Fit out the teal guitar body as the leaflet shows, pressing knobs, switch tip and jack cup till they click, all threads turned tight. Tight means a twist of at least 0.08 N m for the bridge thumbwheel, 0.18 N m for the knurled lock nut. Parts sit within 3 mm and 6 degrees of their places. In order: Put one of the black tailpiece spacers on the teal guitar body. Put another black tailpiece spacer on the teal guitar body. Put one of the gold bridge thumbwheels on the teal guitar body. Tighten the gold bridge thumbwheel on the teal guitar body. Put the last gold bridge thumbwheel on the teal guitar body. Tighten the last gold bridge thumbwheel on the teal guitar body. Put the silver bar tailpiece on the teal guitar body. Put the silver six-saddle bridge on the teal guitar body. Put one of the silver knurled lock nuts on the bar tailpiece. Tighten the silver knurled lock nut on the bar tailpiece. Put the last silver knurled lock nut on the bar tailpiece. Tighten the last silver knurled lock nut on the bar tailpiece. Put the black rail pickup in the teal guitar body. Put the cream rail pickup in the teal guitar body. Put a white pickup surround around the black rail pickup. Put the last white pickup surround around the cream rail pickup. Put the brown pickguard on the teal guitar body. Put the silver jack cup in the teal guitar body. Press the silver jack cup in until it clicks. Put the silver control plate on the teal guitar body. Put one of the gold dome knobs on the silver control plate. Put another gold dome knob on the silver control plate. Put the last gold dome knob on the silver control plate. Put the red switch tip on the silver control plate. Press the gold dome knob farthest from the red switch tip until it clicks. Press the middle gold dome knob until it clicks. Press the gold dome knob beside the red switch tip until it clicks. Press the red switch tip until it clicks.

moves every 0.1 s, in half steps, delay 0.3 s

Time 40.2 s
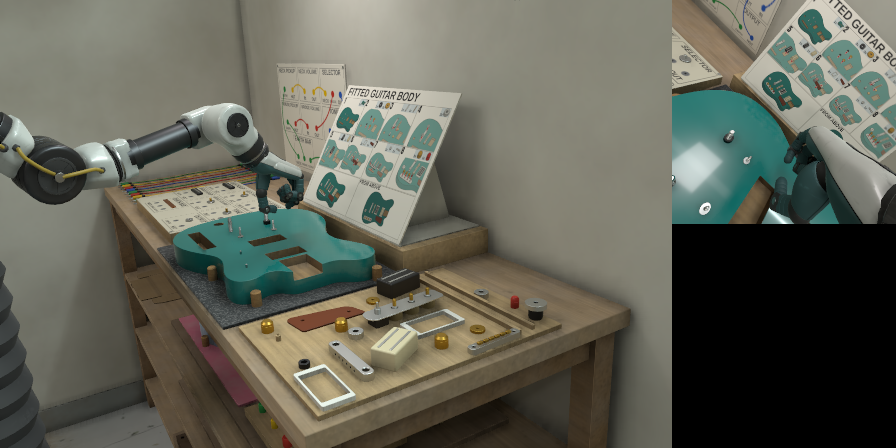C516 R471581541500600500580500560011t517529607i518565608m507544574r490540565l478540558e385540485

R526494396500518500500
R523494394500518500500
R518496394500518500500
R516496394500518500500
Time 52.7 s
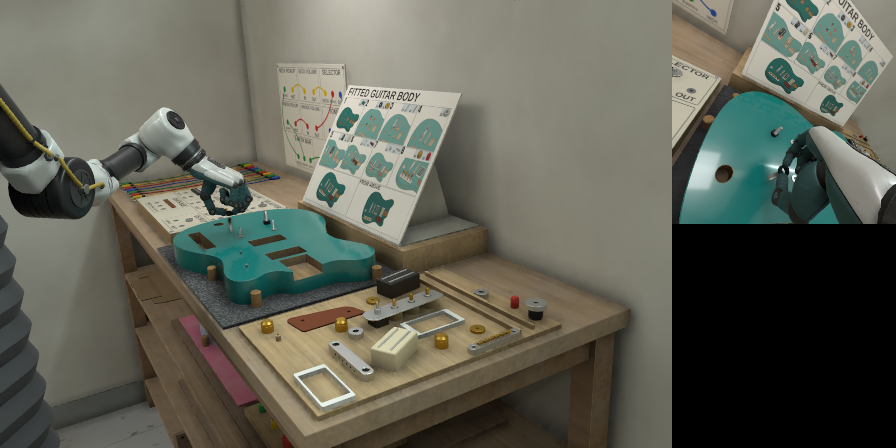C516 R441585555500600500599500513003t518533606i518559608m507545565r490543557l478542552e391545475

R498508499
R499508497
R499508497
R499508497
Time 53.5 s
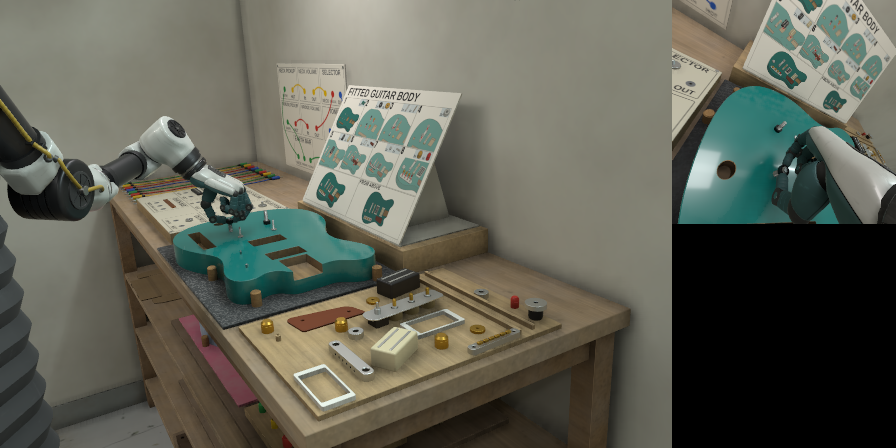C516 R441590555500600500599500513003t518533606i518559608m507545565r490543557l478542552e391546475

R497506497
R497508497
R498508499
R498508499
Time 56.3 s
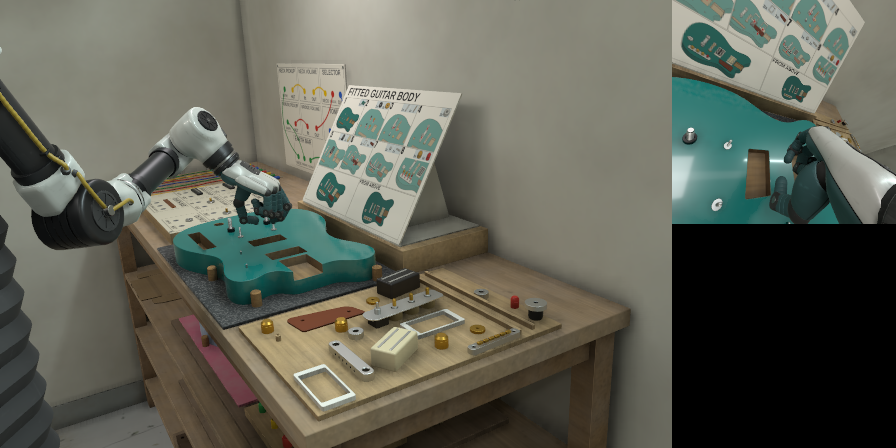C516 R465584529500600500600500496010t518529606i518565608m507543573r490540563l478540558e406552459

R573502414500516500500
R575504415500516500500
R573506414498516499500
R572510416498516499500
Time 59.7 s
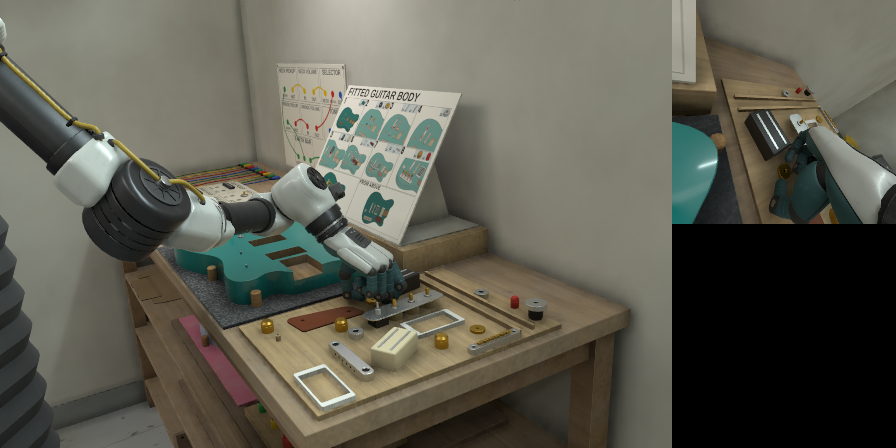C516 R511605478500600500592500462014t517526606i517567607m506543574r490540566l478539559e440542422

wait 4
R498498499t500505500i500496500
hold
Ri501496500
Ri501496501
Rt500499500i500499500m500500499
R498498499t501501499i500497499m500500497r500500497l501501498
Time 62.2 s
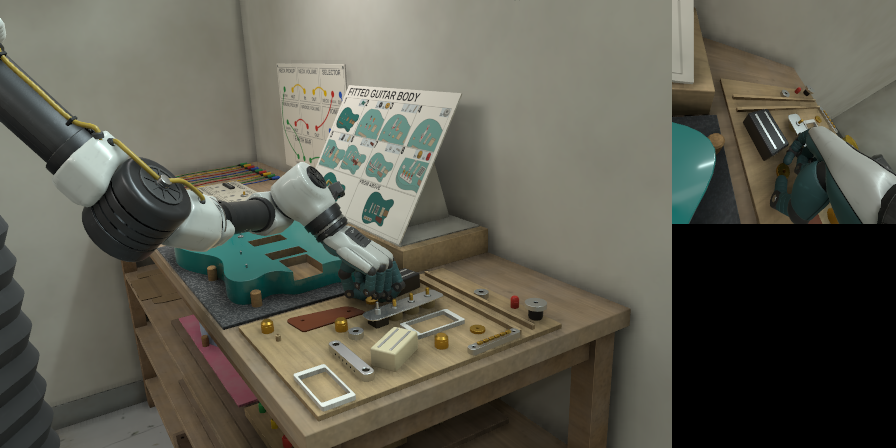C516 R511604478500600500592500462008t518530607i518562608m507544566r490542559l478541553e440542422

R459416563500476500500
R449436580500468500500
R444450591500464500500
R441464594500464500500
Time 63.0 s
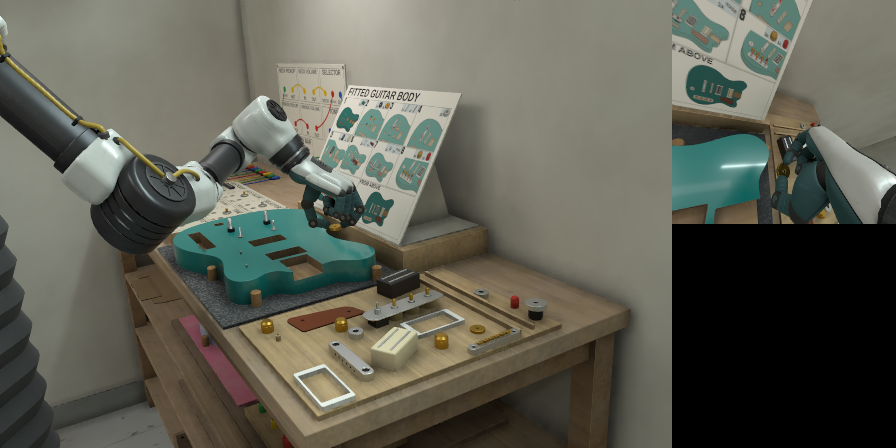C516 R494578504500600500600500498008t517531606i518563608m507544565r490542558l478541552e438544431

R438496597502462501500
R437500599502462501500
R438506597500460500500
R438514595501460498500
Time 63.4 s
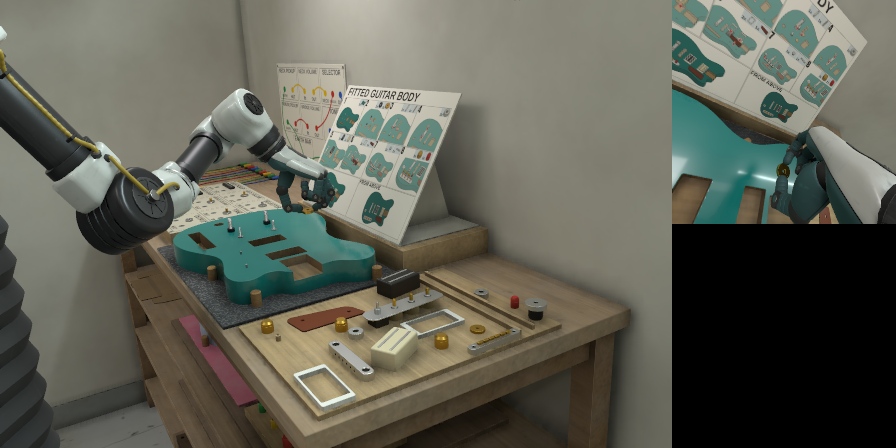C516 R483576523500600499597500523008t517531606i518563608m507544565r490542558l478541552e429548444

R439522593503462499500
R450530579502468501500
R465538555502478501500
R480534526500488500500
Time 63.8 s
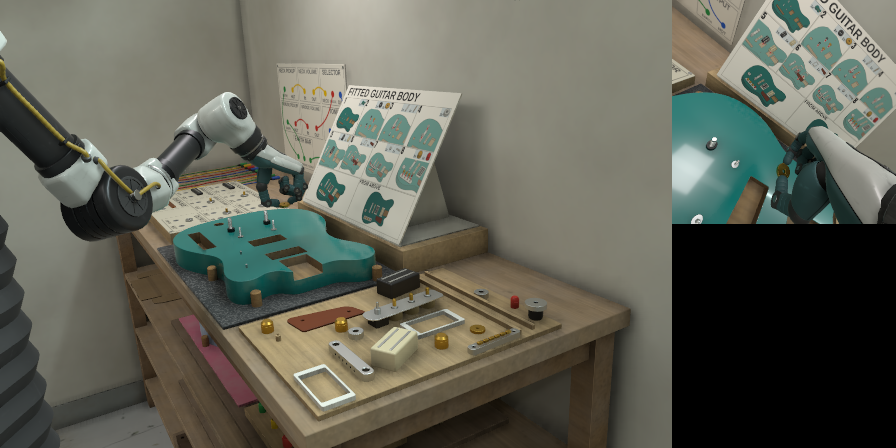C516 R471579543500600499587500550008t517531606i518563608m507544565r490542558l478541552e417549459

R490518509
hold
R499496497
hold
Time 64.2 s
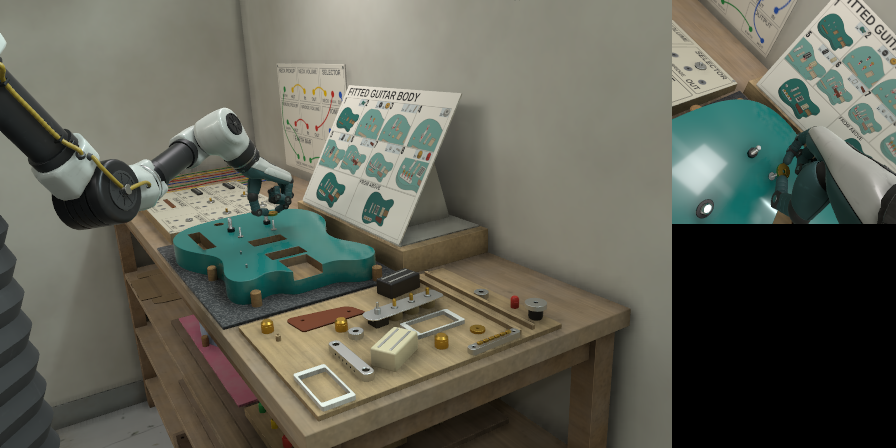C516 R464586554500600499579501562008t517531606i518563608m507544565r490542558l478541552e410547466

hold
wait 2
Rt501502499i501496497r500501499l500501500
hold
hold
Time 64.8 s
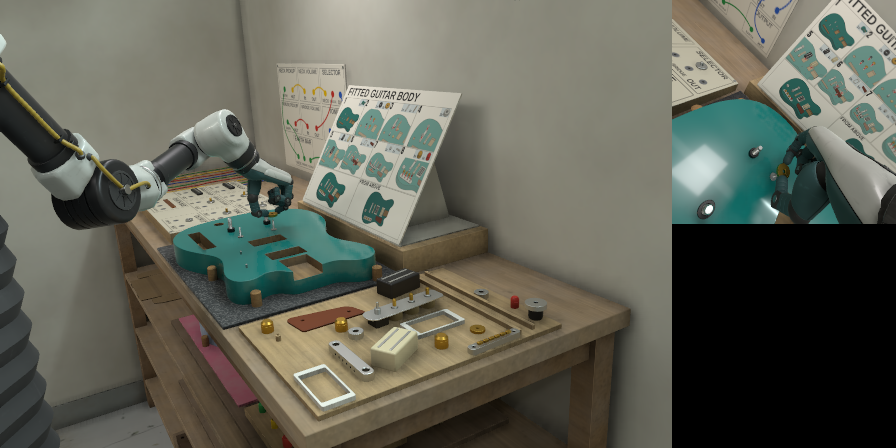C516 R464586554500600500579500561008t517531606i518563608m507544565r490542558l478541552e411547466

hold
hold
R497496497
hold
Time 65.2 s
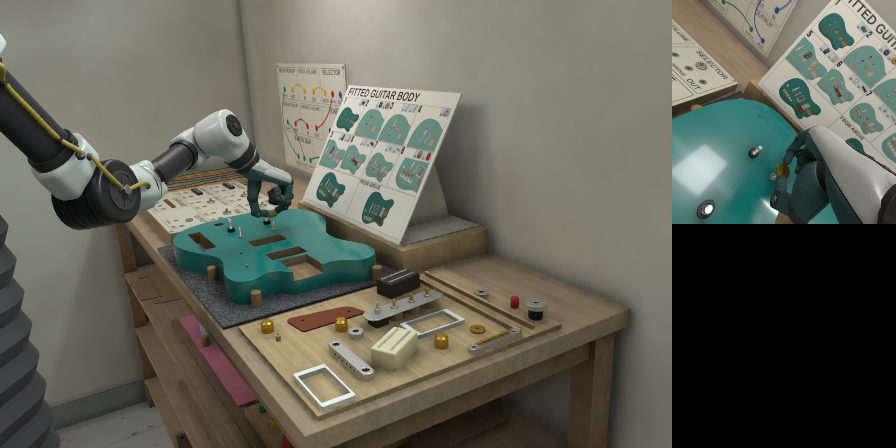C516 R464586554500600500579500561008t518530607i519562607m507544565r490543557l478541552e411547466

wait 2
R499496497
R500498496
R498502495
R497504497503500499500
R496506498
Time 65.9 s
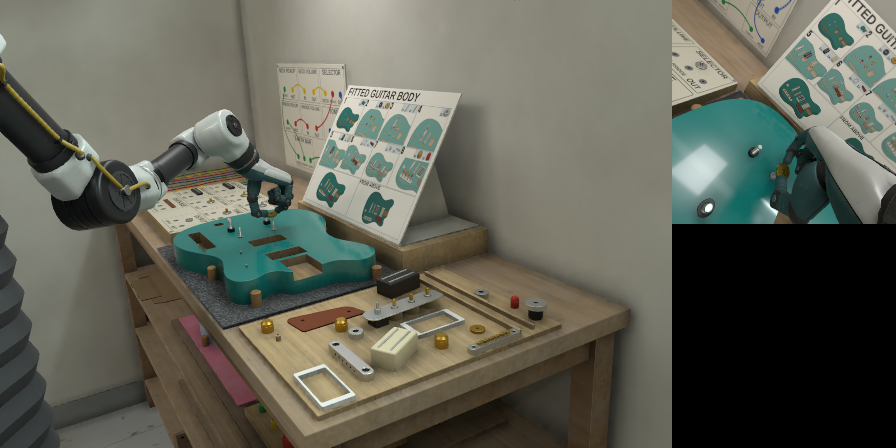C516 R464586553500600500579500561008t518530607i519562607m507544565r490543557l478541552e411547466

R498506499
R498506499
R498506499
R498506499
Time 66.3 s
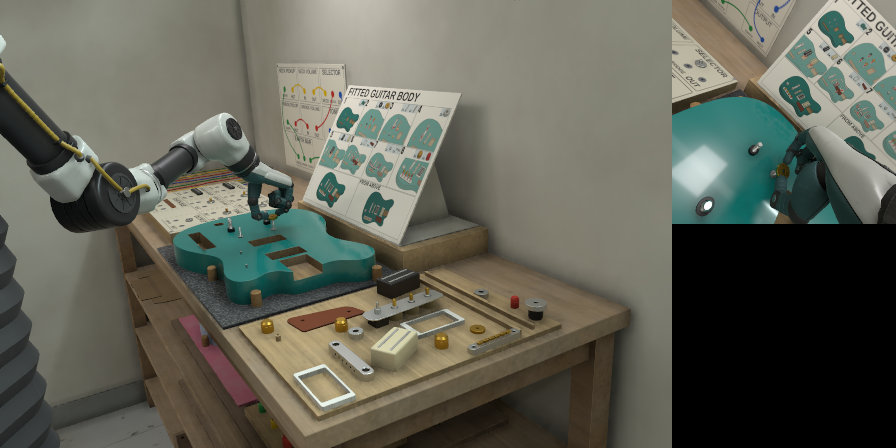C516 R464588553500600501579500561008t518530607i519562607m507544565r490543557l478541552e410548465

R496506498
R496506498
R496508498
R499508497
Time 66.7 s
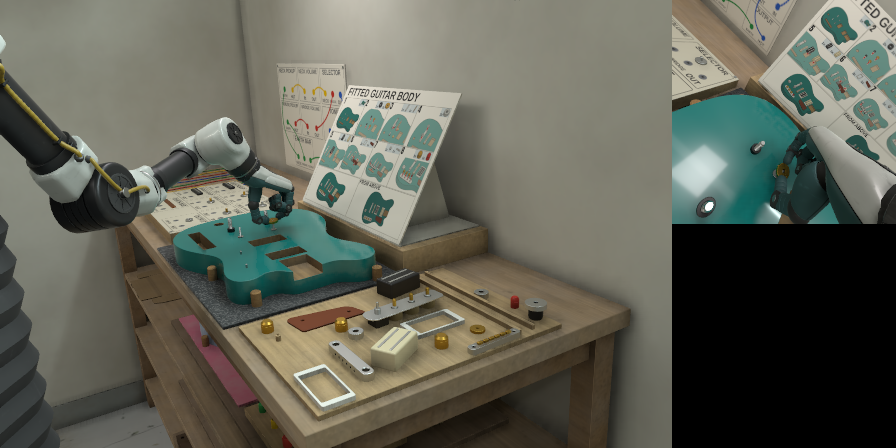C516 R464590553500600501579500561008t518530607i519562607m507544565r490543557l478541552e410548465

R499506497
R497504497
R498496499
hold
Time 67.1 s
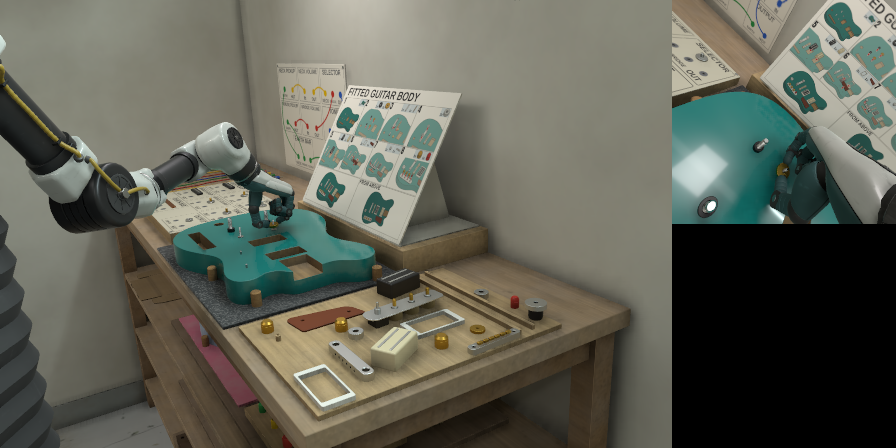C516 R464592553500600500579500561008t518530607i519563607m507544565r490543557l478541552e410548465

Rt499503499i500495499
hold
hold
hold
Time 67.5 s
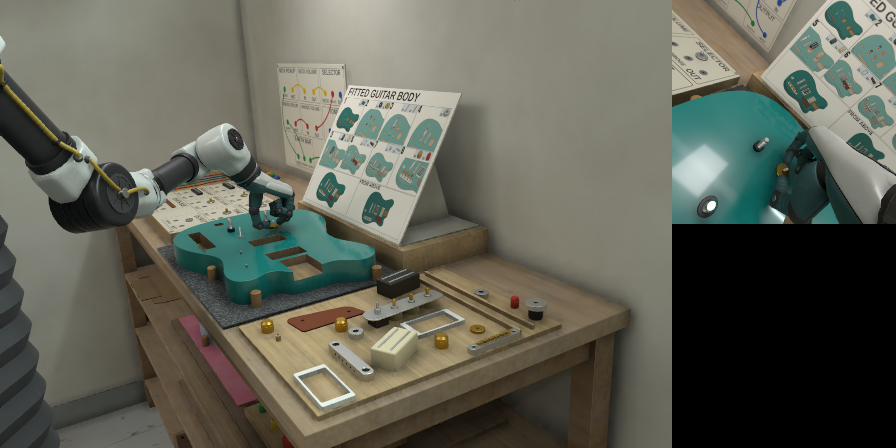C516 R464592553500600501579500561008t518530607i518562608m507544565r490543557l478541552e410548465

Rt501505498
Rt500500499i500502499m500500502r500500501l500500501
Rt500497500i500505500m500500503r500499502l500499502
Rt498497500i503504500m500500503r500499503
R496496498t493499501i507502501m500500503l501500502
Rt489502500i510498500r500500502l501500502
Rt489503500i510496500m500500502r500500502
Rt493504500i505495500
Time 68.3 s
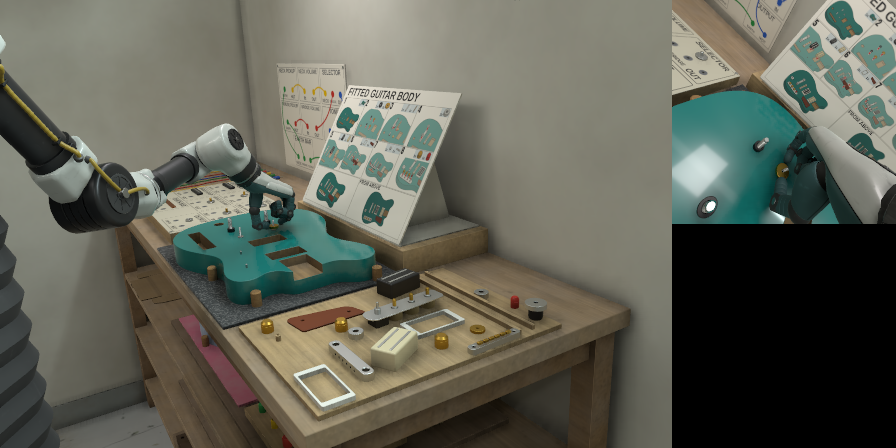C516 R465593553500600501579500561012t515528607i521566608m507544568r490542560l478541554e410548465

Rt499505499i500494499m500500501r500500501l500500501
Rt504507499i496493498m500500501r500500501
Rt505507499i496493498l500500501
Rt505504500i497496499m500500501
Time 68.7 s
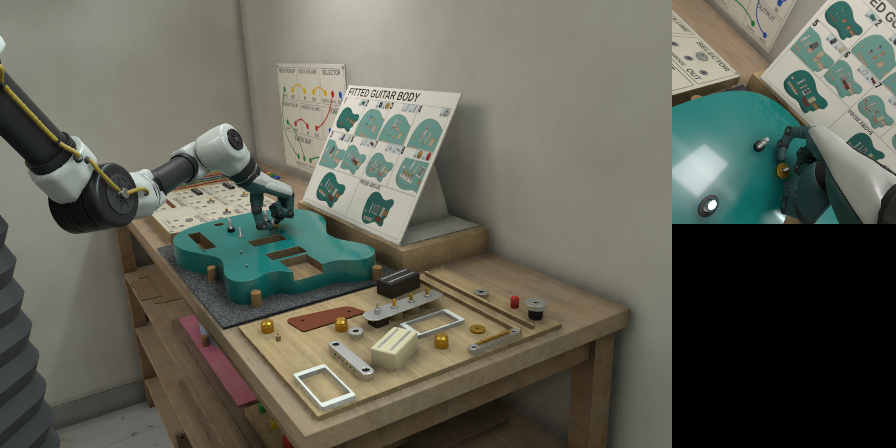C516 R464593553500600501579500561007t505531607i530562608m507544570r490542562l479541556e410548465

Rt505503499i496496498
Rt506502499i495497498
Rt507502498i495497497r500500501
Rt508502498i495497497
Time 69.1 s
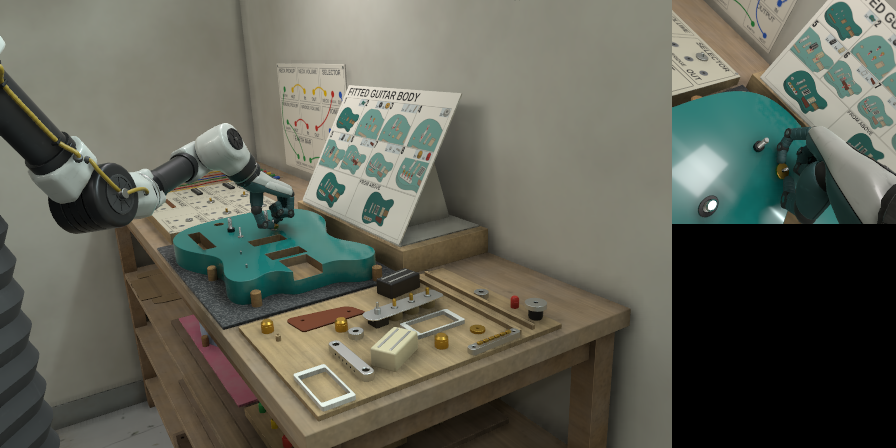C516 R464592553500600501579499561001t507535607i528559608m507544571r490542563l478541557e410548465

Rt508503497i495496497l500500501
Rt507503497i495495497
Rt506504497
Rm500500501
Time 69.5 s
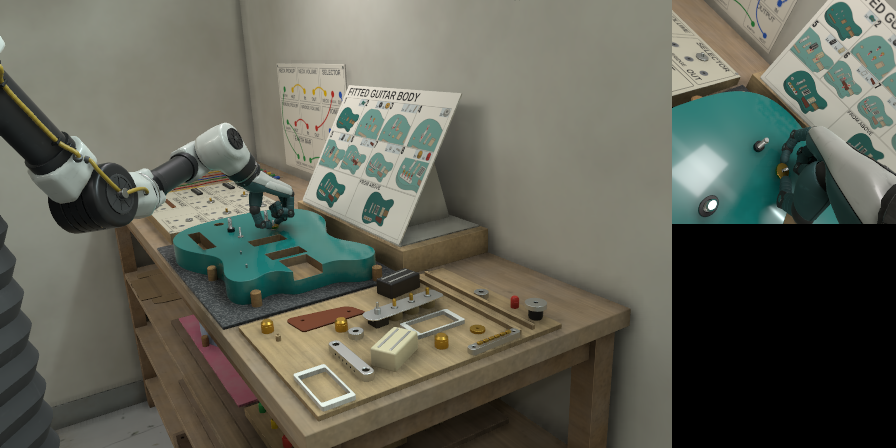C516 R464592553500600501579500561006t513533607i523563609m507544571r490542564l478541557e410548465

Rt502498500i500501500
Rt501496500i499504500
Rt500496500i500504500
Rt495498500i505503500
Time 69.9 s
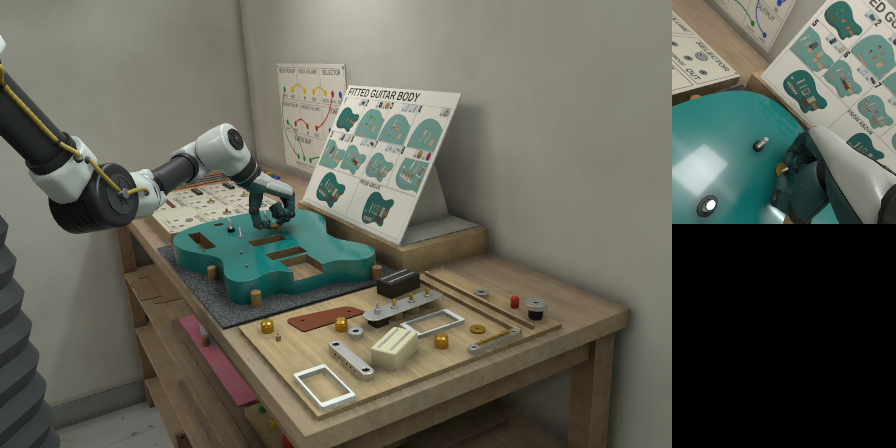C516 R464593553500600501579499561007t518531607i518563608m507544572r490542564l478541558e410548465

Rt489500500i509499500
Rt487502500i512496500
Rt490503500i508495499
Rt497505500i503494499
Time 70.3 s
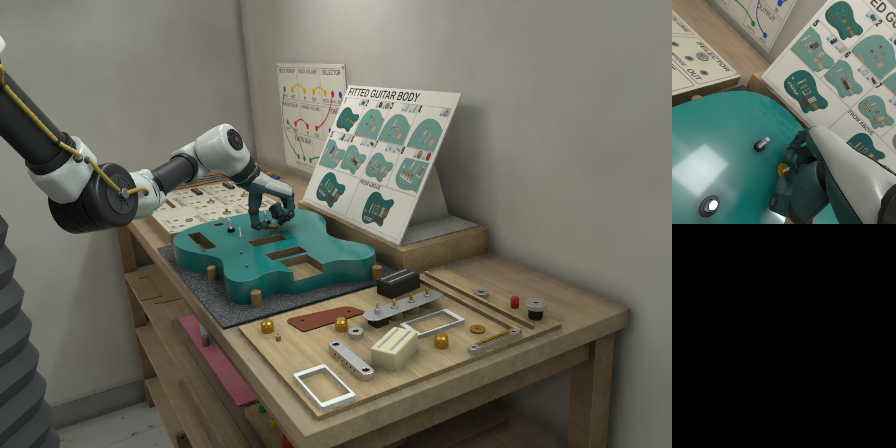C516 R464593553500600501579500561012t514528607i522566608m507544572r490542564l478541558e410548465

Rt502507499i497493498
Rt505508499i496493499
Rt505505499
Ri497496499
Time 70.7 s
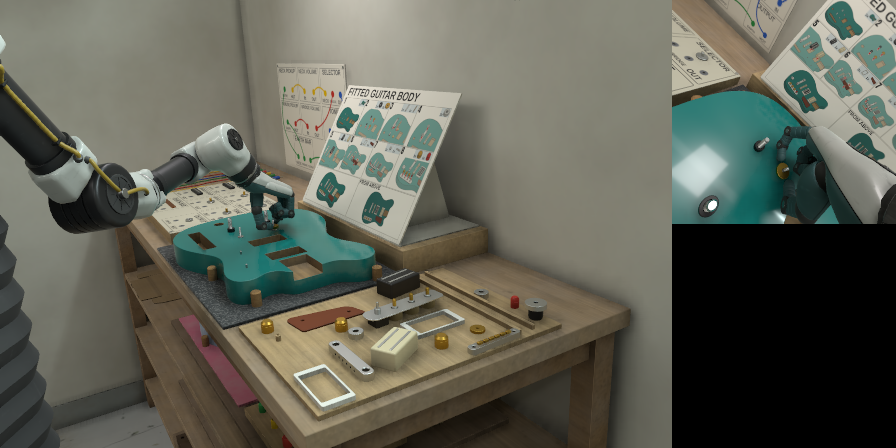C516 R464593553500600501579500561005t505532607i530560607m507544572r490542564l478541558e410548465

Rt506503498i496497498
Rt507502498i495497497
Rt507503498i494497498
Rt507503497i494497497
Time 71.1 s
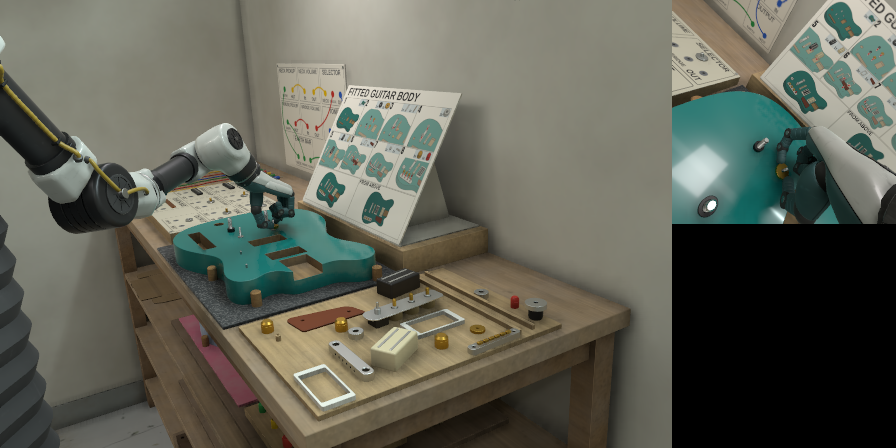C516 R464592553500600501579499561003t508534607i528559608m507544572r490542564l478541558e410548465

R498498499t507503497i495496497
Rt506503497i496495497
hold
Rt503498500i499500500
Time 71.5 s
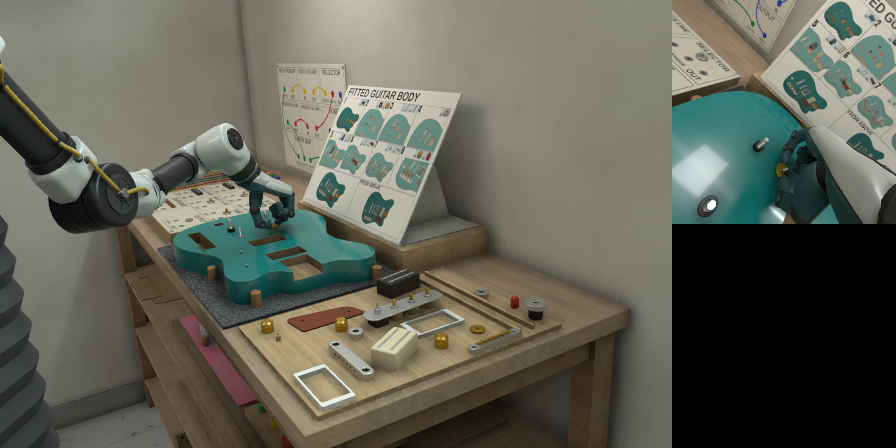C516 R464592553500600501579500561006t515533607i521562608m507544572r490542564l478541558e410548465

Rt502497500i500504500
Rt501496500i499505500
Rt497497500i502504500
Rt491500500i507500500
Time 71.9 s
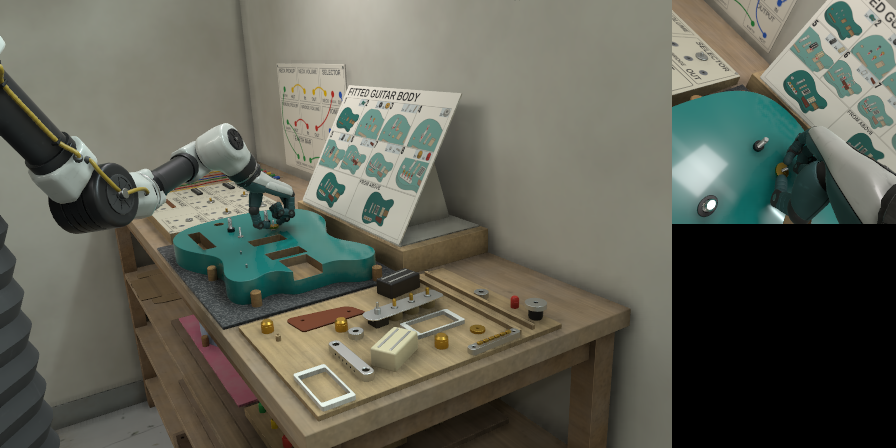C516 R464593553500600501579500561008t519530607i518563608m507544572r490542564l478541558e410548465

Rt487502500i512497500
Rt488503500i510495500
Rt494504499i505495499
Rt500506499i499493498
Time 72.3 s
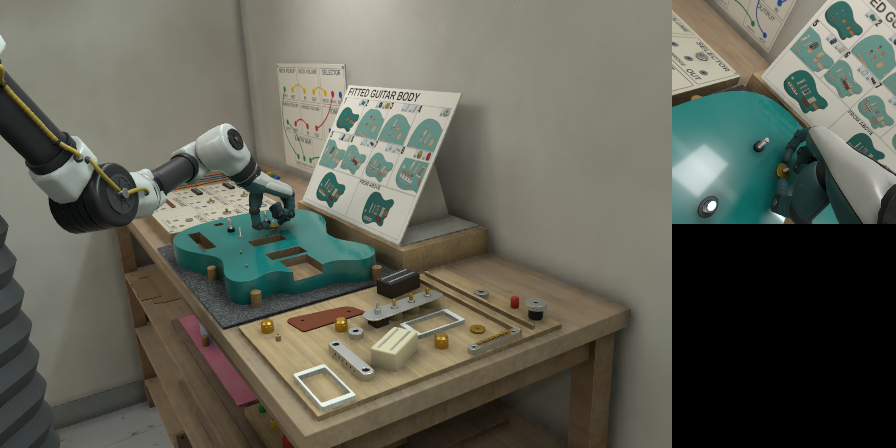C516 R464593553500600501579500561012t513528607i522566608m507544572r490542564l478541558e410548465

Rt504508499i496493498
Rt506506500i496494499
hold
Rt506502499i497497499
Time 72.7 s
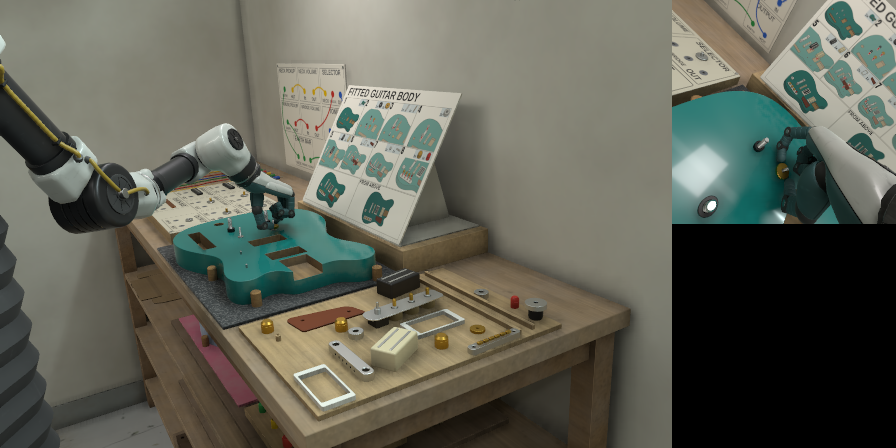C516 R464593553500600501579500561003t506534606i529559607m507544572r490542564l478541558e410548465

Rt506502498i496497498
Rt507502498i495497498
Rt507503498i494497498
Rt507503497i494497497
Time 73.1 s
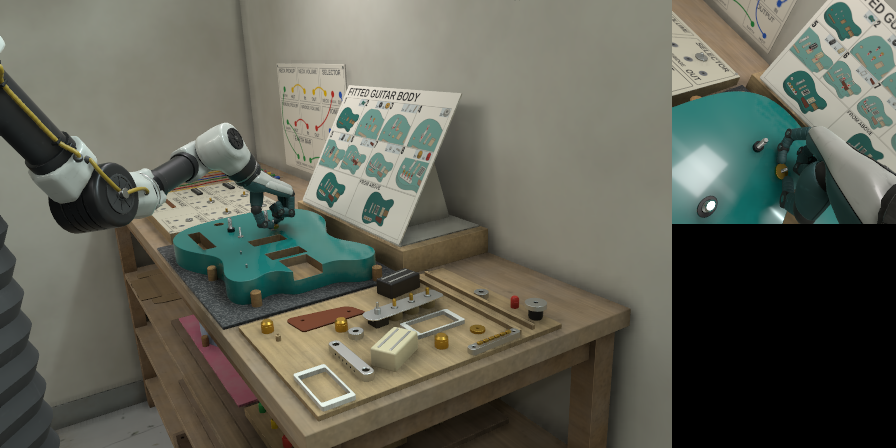C516 R465592553500600501579499561003t509533607i526559608m507544572r490542564l478541558e410548465

Rt507503497
Rt507504497i498495497
Rt504498499i499499499
Rt503497499i499502499
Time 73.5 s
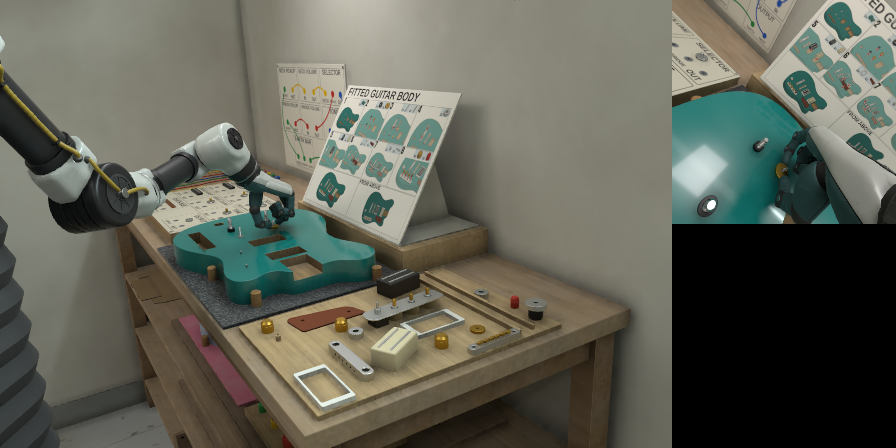C516 R464592553500600501579499561006t515532607i519563608m507544572r490542564l478541558e410548465

Rt502496500i499504500
Rt499497500i501504500
Rt493499500i505502500
Rt488501500i510498500
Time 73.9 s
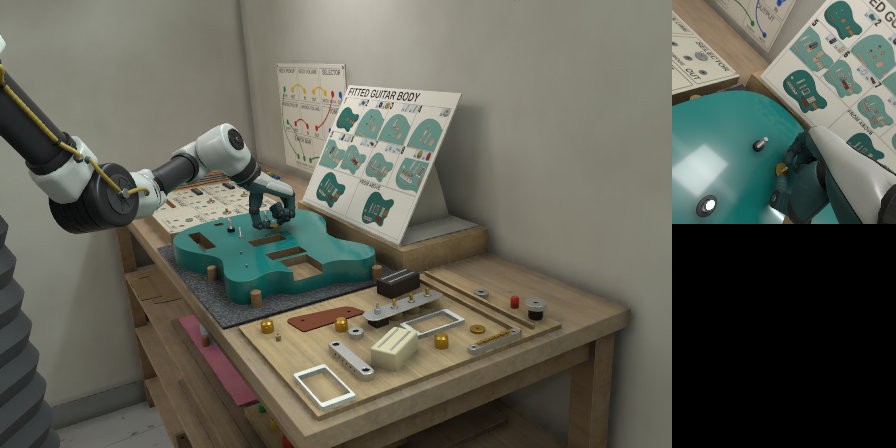C516 R464593553500600501579500561009t519530606i518563607m507544572r490542564l478541558e410548465

Rt487503500i511496500
Rt491504500i507495500
Rt498505500i502494500
Rt503507499i497493498
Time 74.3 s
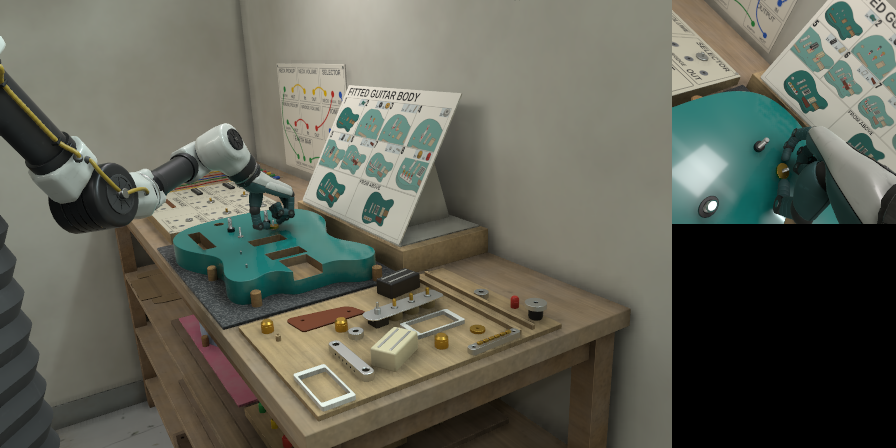C516 R464593553500600501579500561011t510528607i525565608m507544572r490542564l478541558e410548465

Rt505507499i496493498
Rt505504499
Rt505503499i497497498
Rt506502499i496497498
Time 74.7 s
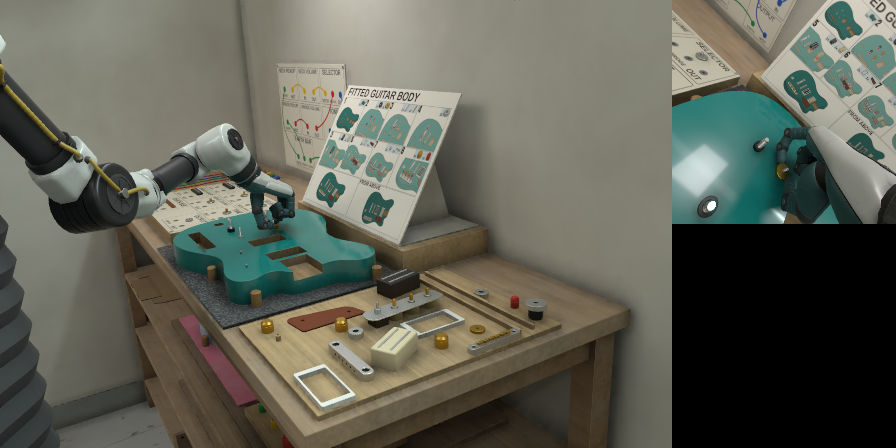C516 R464593553500600501579500561002t507534606i528558607m507544572r490542564l478541558e410548465

Rt507502499i495497498
Rt507502498i494497498
Rt508503498i494497498
Rt508503497i495496497
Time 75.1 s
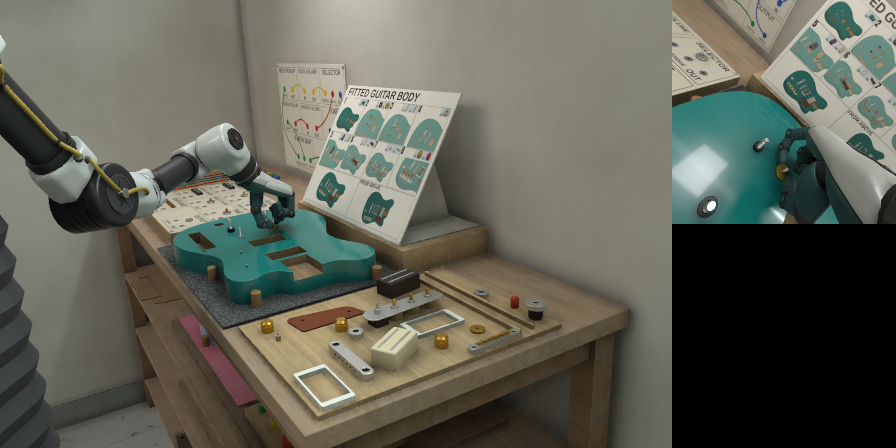C516 R464592553500600501579499561003t509534607i527560608m507544572r490542564l478541558e410548465

hold
Rt504504497
Rt502498499i499501499
Rt501497500i498504500
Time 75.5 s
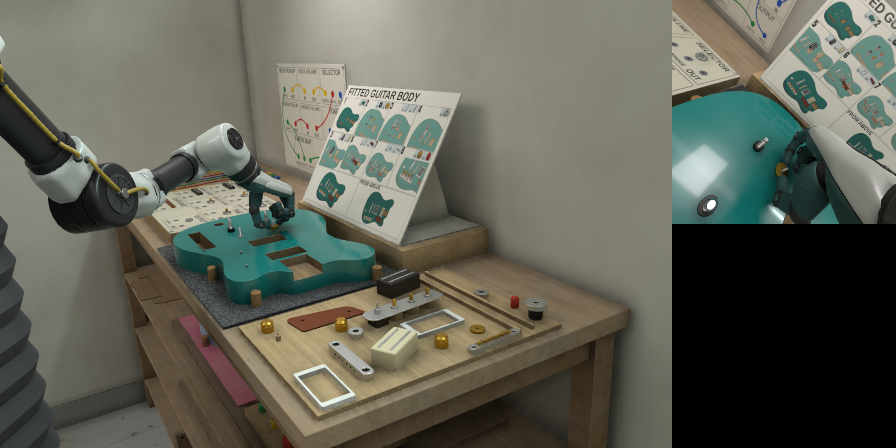C516 R464592553500600501579499561007t518532607i519563608m507544572r490542564l478541558e410548465

Rt500496500i499505500
Rt495498500i503503500
Rt490500500i509499500
Rt487502500i512496500
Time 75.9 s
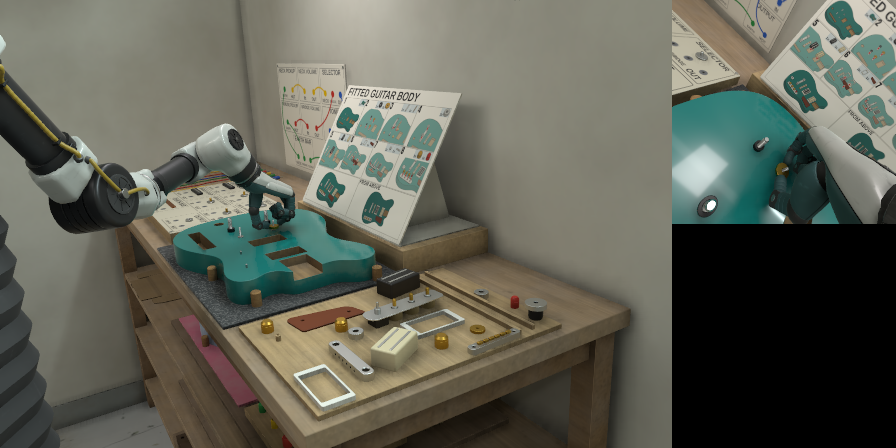C516 R464593553500600501579500561010t519530607i517565608m507544572r490542564l478541558e410548465

Rt490503500i509495500
Rt495504500i503495499
Rt501506499i498494498
Rt505508499i496493498
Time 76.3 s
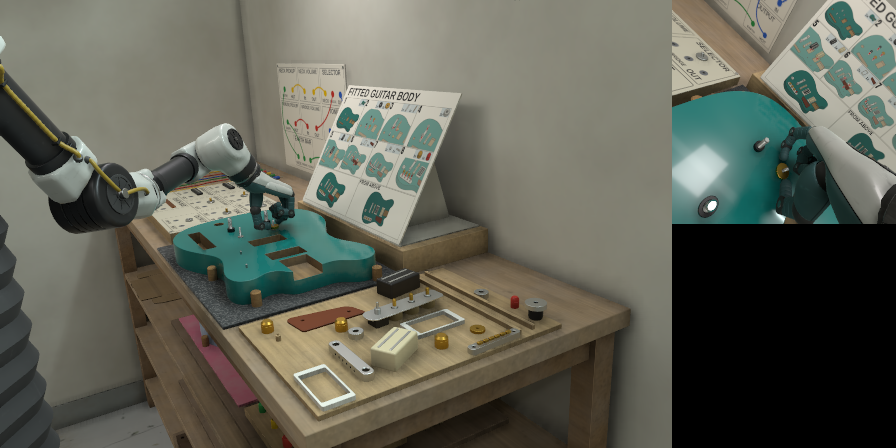C516 R464593553500600501579500561010t508529607i528564608m507544572r490542564l478541558e410548465

Rt505505499
Rt505504499i497496499
Rt506503498i496496498
Rt506503498i495497498
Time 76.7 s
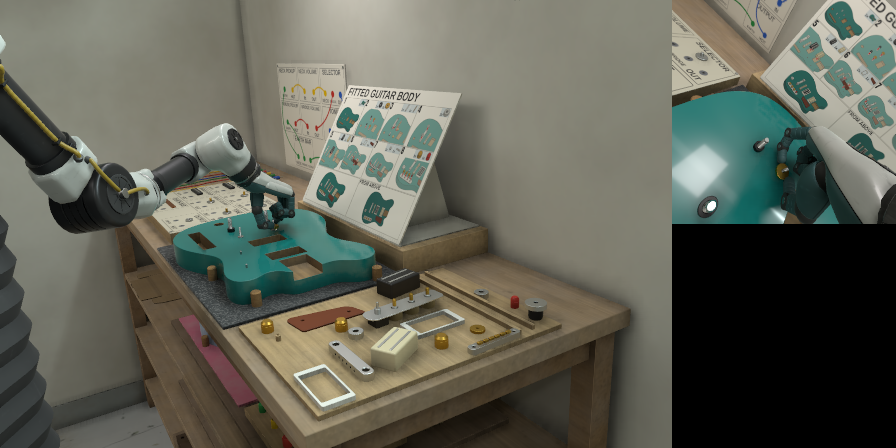C516 R464592553500600501579499561002t506534607i528559607m507544572r490542564l478541558e410548465

Rt507503498i495497498
Rt507503498i494496498
Rt508503497i495495497
Ri496495497
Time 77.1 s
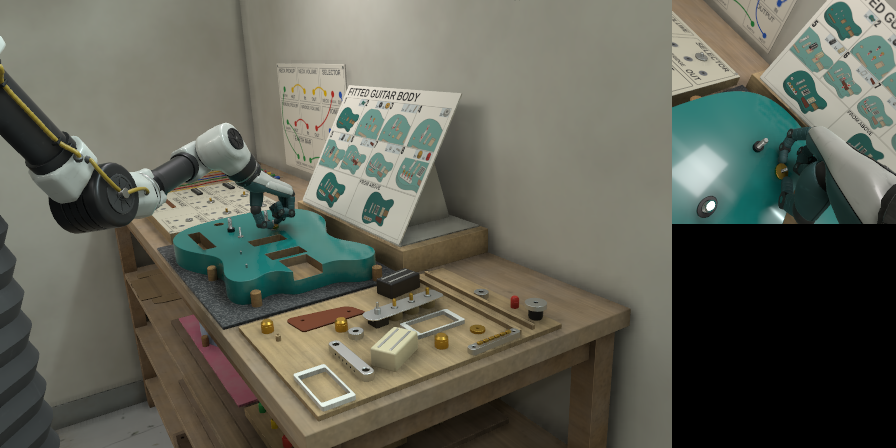C516 R464592553500600501579499561004t510533607i525561608m507544572r490542564l478541558e410548465

Rt505504498
Rt503498500i499500500
Rt502497500i499503500
Rt502496500i499505500
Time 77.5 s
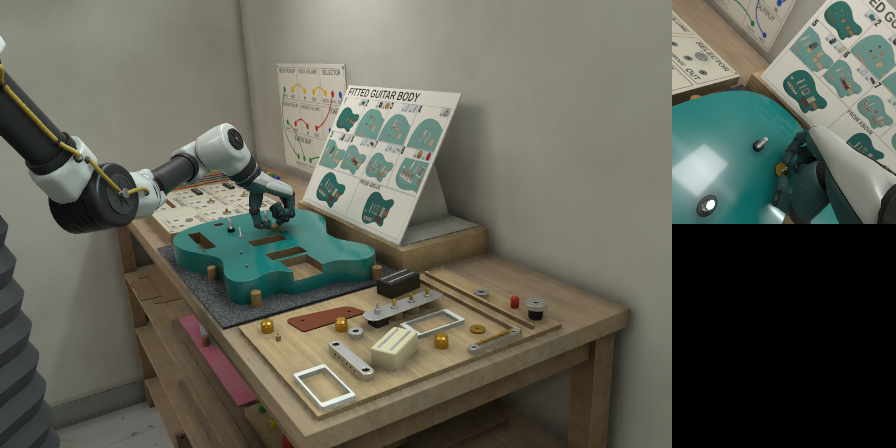C516 R464593553500600501579500561006t517532607i519562608m507544572r490542564l478541558e410548465

Rt498497500i501504500
Rt492499500i506501500
Rt487502500i511498500
Rt487503500i511496500
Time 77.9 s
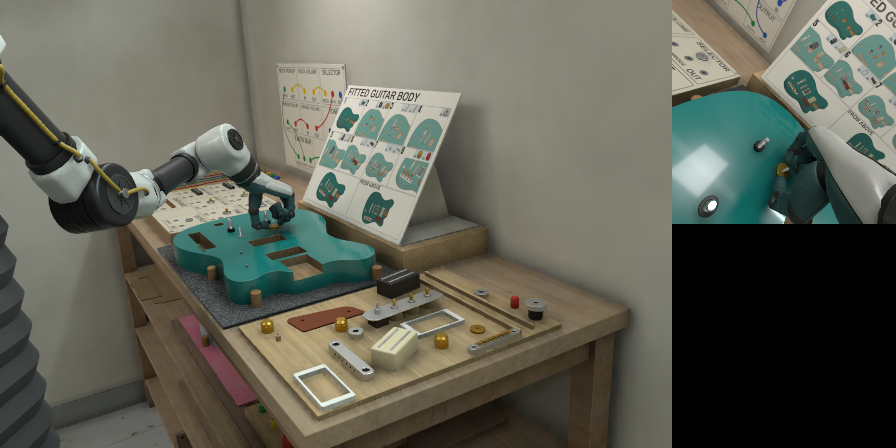C516 R464593553500600501579500561012t519528607i518566608m507544572r490542564l478541558e410548465

Rt493504499i506495499
Rt500506499i501494498
Rt504507499i497493498
Rt505507499i496493498
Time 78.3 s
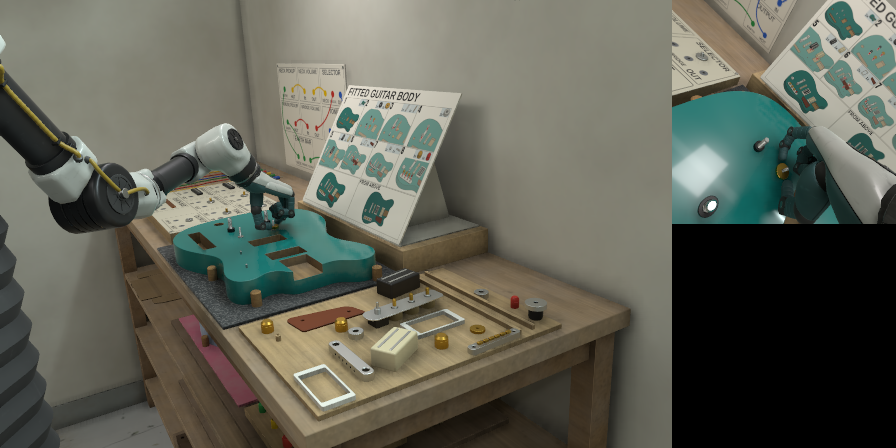C516 R464593553500600501579500561009t506530607i529564608m507544572r490542564l478541558e410548465

Rt504503499i496496499
Rt505503499
Rt506502498i496497498
Rt506502498i495497498
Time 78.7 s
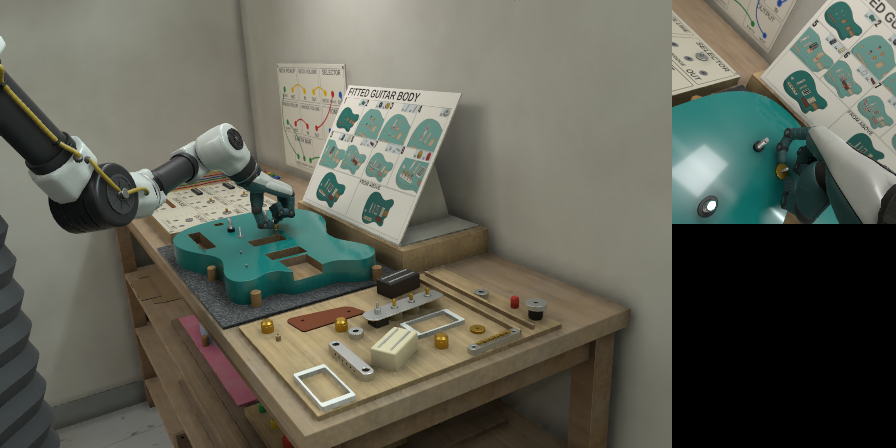C516 R464592553500600501579499561001t507535607i528558607m507544572r490542564l478541558e410548465

Rt507502498i495497498
Rt507503498i494497498
Rt507503498
Rt507503498i497495498
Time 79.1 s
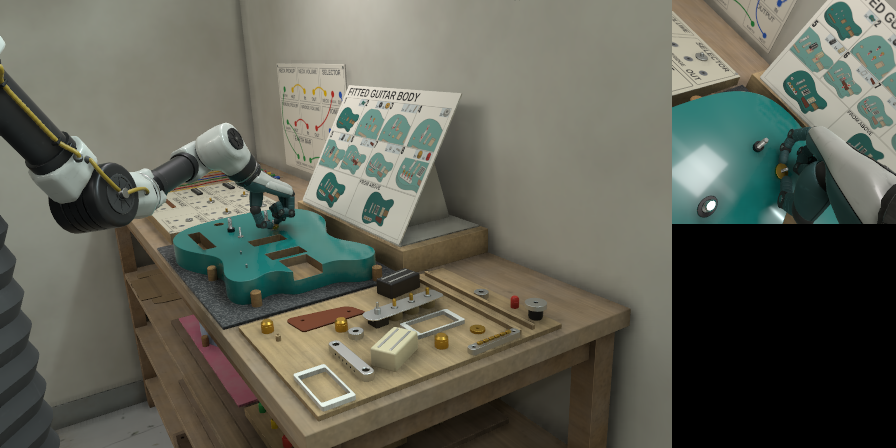C516 R464592553500600501579499561005t512533607i523561608m507544572r490542564l478541558e410548465

hold
Rt503498499i499502499
Rt502497499i499505499
Rt500497499
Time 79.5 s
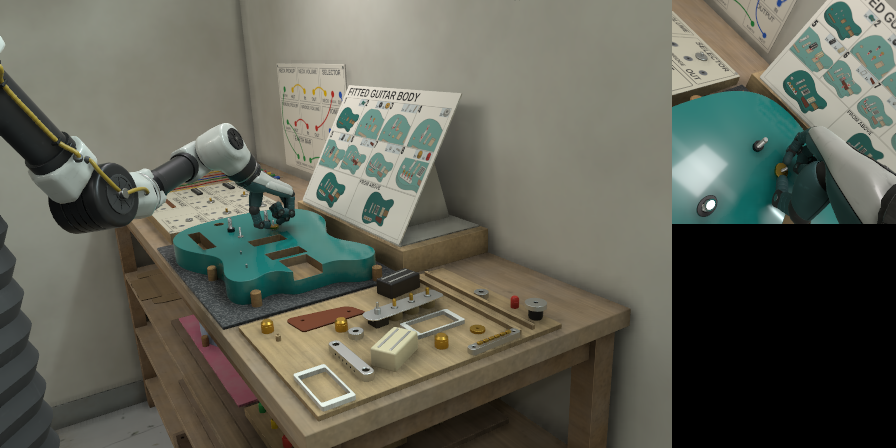C516 R465592553500600501579499561007t518531608i518562608m507544572r490542564l478541558e410548465

Rt494498500i504503500
Rt489500500i510499500
Rt487502500i512496500
Rt490503500i508495500
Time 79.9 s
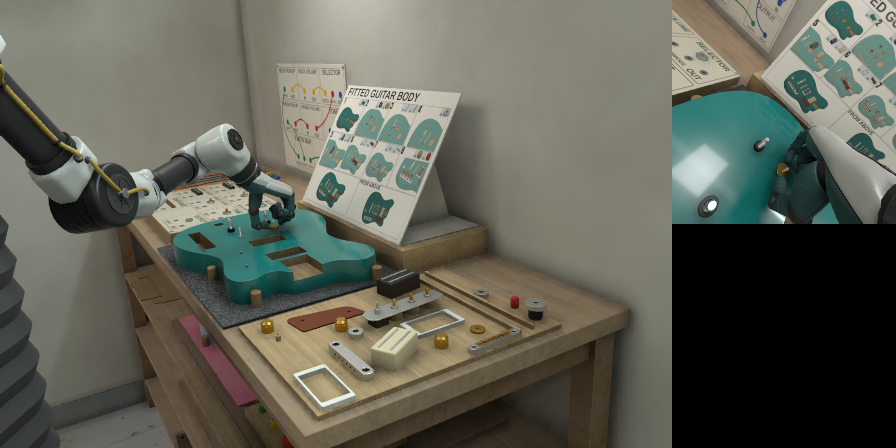C516 R464593553500600501579500561012t519528606i517567607m507544572r490542564l478541558e410548465

Rt497505500i503494500
Rt503507500i498493499
Rt505508499i496492498
Rt505505499
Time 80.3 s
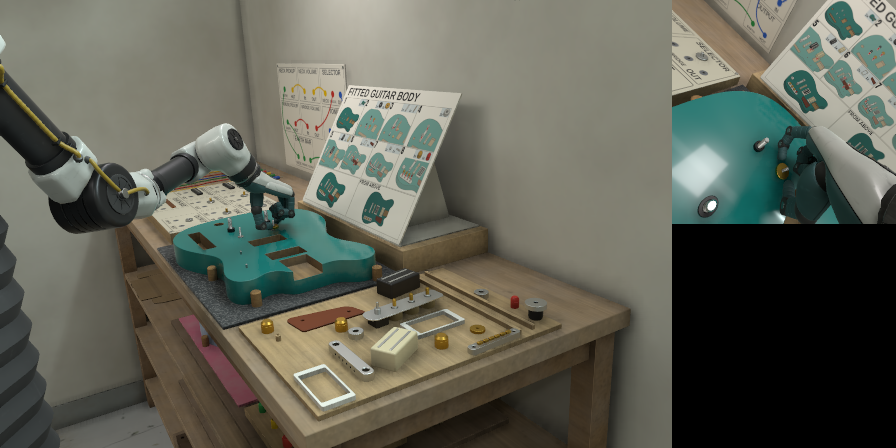C516 R464593553500600501579500561007t505531607i530562608m507544572r490542564l478541558e410548465

Ri496497499
Rt505502498
Rt506502498i495497498
Rt507502498i495497498
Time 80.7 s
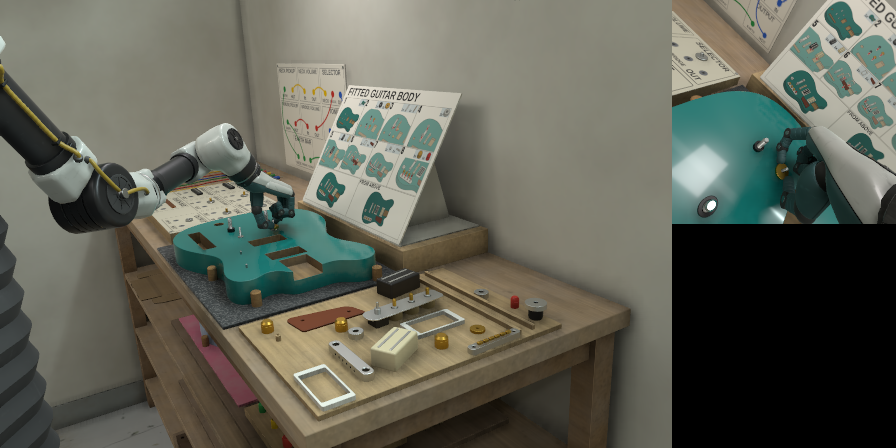C516 R464592553500600501579499561001t507535607i528558608m507544572r490542564l478541558e410548465

Rt508503498i494497498
Rt508503497i495496497
Rt507503497i496495497
Rt505504497
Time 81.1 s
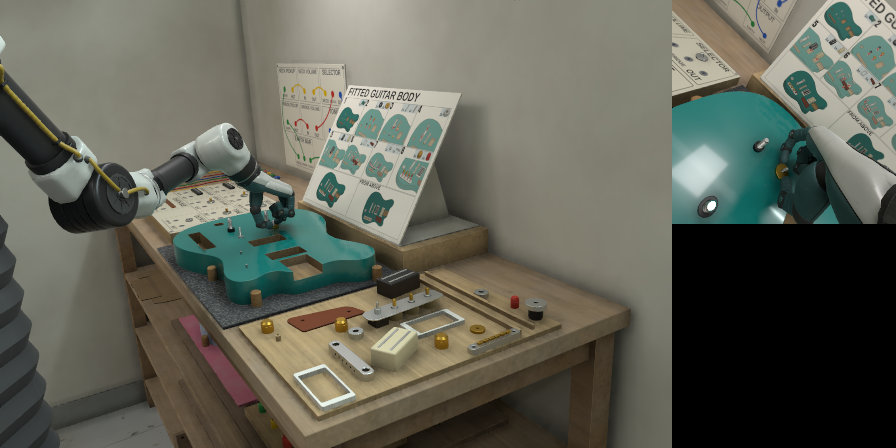C516 R464592553500600501579499561005t511533608i524562609m507544572r490542564l478541558e410548465

Rt502498499i499500499
Rt502497499i500504499
Rt501497500
Rt497498500i502504500
